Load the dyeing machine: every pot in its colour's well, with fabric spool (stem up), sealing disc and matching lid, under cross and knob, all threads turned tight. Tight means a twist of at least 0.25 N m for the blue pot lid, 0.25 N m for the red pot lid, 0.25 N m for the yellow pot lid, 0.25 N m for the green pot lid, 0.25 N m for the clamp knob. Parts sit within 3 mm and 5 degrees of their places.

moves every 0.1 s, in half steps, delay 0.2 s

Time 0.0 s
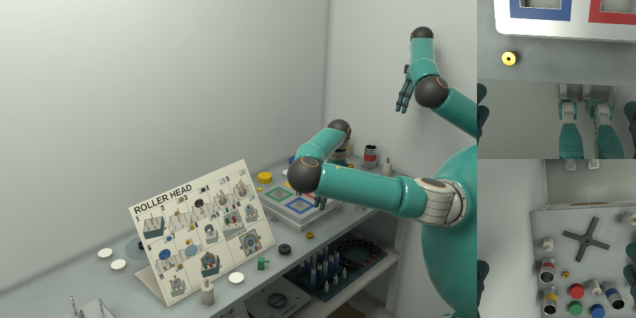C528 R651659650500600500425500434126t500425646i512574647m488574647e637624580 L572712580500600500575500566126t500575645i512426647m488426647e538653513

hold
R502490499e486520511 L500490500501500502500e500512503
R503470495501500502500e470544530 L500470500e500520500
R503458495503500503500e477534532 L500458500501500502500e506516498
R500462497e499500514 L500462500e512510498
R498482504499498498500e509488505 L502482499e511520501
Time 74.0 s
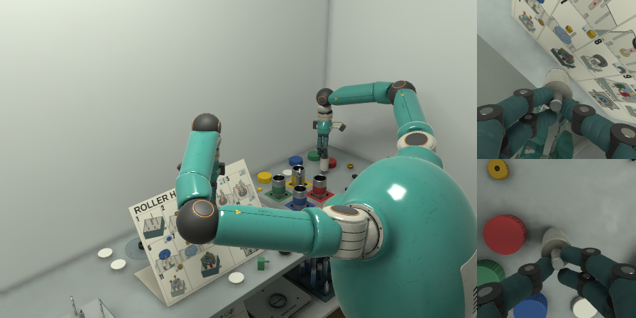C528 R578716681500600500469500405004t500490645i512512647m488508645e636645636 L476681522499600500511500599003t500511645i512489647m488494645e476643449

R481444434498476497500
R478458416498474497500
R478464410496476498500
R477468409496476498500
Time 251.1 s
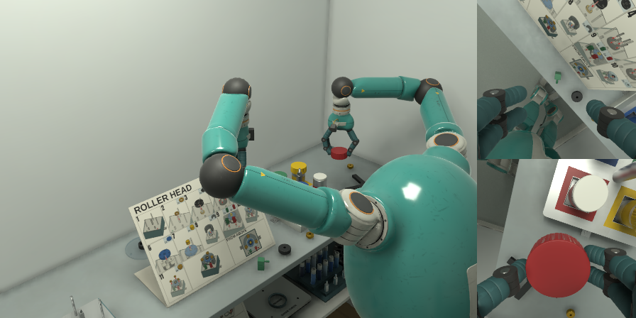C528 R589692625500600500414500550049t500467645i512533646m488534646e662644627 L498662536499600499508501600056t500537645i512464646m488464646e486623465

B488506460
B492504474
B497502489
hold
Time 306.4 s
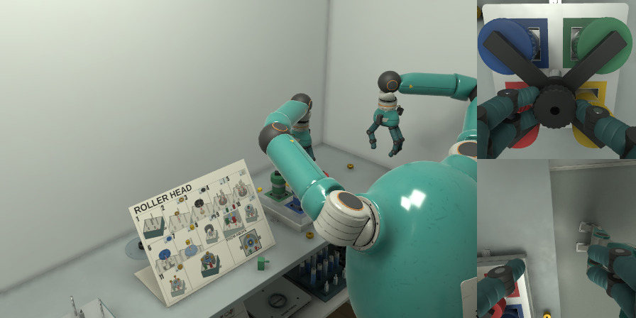C528 R617684614500600500564500424060t500461646i512538647m488538647e690637606 L548705618500600500457500590029t500523645i512476646m488478646e521644548

L500500500499614502500
L500500500500614500500
L500500500500612500500
L500500500502612501500
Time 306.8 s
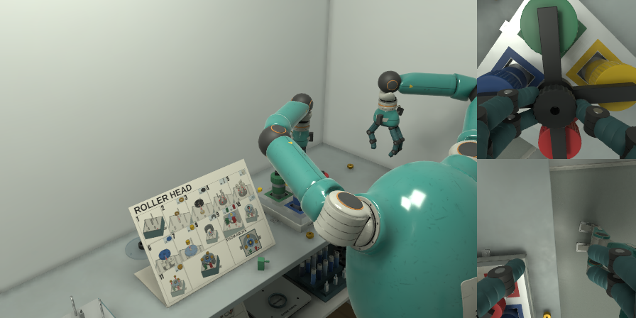C528 R617684614500600500564500424060t500461646i512538647m488538647e690637606 L548705618500600500540500592029t500523645i512476646m488478646e520646548

L500500500502614501500
L499500502500614500500
L499500502500614500500
L499500502500614500500
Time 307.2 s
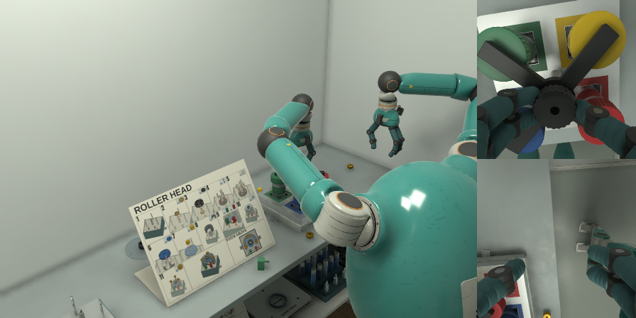C528 R617684614500600500565500424060t500461646i512538647m488538647e690637606 L548705618500600500595500531029t500523645i512476646m488478646e520648548

L499500502500612500500
L499500502500612500500
L499500502500614500500
L499500502500614500500
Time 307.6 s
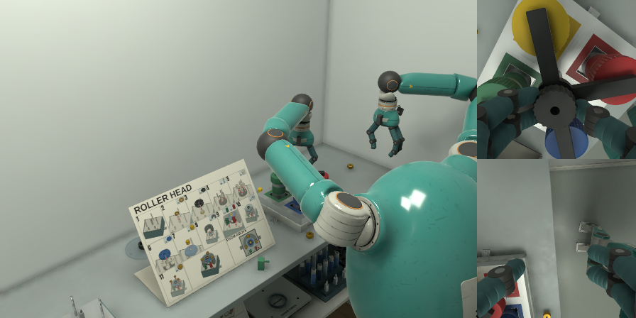C528 R617684614500600500565500424060t500461646i512538647m488538647e690637606 L548705617500600500586500449029t500523645i512476646m488478646e519649548

L499500502500614500500
L499500502500612500500
L499500502500604500500
L499500502500590500500
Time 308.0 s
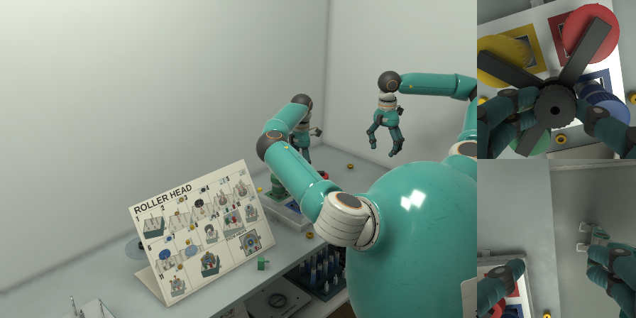C528 R617684614500600500565500424060t500461646i512538647m488538647e690637606 L548705617500600500519500402029t500523645i512476646m488478646e519650548

L499500502500554500500
hold
hold
L502500501500500500500
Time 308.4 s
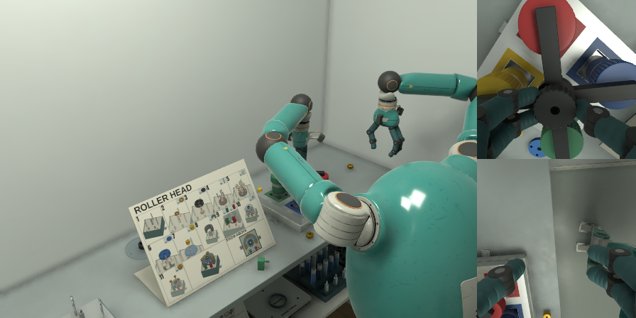C528 R617684614500600500565500424060t500461646i512538647m488538647e690637606 L547705617500600500476500403029t500523645i512476646m488478646e519651548

Lt500485495i500512497m500510497
Lt500495498i500504499m500504499
L500500500500498500500t500501500i500499500m500499500
Lt500502500i500498500m500498500
L500500500500496500500t500503500i500497500m500497500
L500500500500468500500t500503500i500496500m500496500
L502500501500434500500t500506500i500494500m500493500
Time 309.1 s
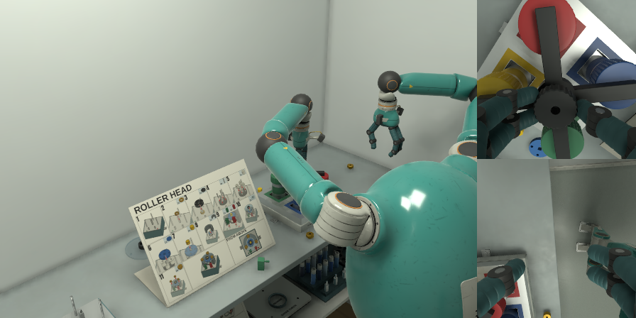C528 R617684614500600500564500424060t500461646i512538647m488538647e690637606 L547705618500600500477500403034t500526645i512475646m488476646e519651548

L502500501500408500500i500496500
L502500501500394500500i500497500
L503500499501388498500e501488498
L503500499501388498500
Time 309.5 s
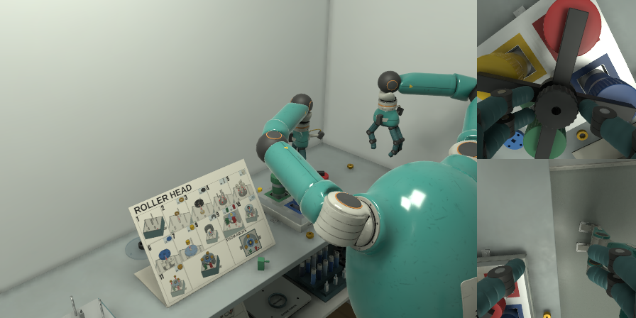C528 R617684614500600500565500424060t500461646i512538647m488538647e690637606 L548705618500600500530500405045t500532645i512470646m488470646e519650548

L500498500500386500500m500499501
L499502502500386500500
L501500503500386500500
L499500502501386498500
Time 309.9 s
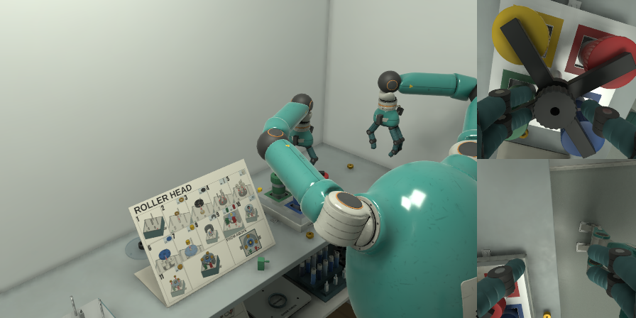C528 R617684614500600500565500424060t500461646i512538647m488538647e690636606 L548705618500600500592500460047t500532645i512469646m488468646e520648548

L500500500501386498500
L500500500500386500500
L499500502500386500500
L499500502500386500500
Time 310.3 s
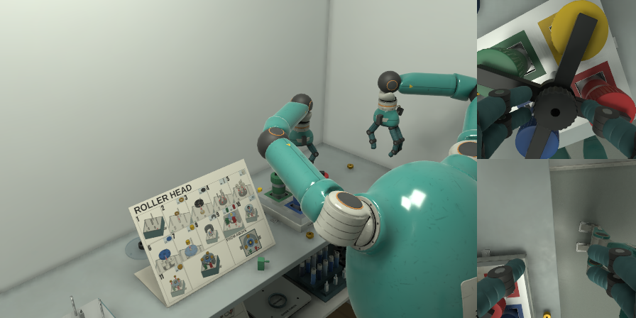C528 R617684614500600500565500424060t500461646i512538647m488538647e690636606 L548705618500600500591500542047t500532645i512469646m488468647e520647548

L500500500500386500500
L500500500500386500500
L500500500501386498500
L498500499501386498500
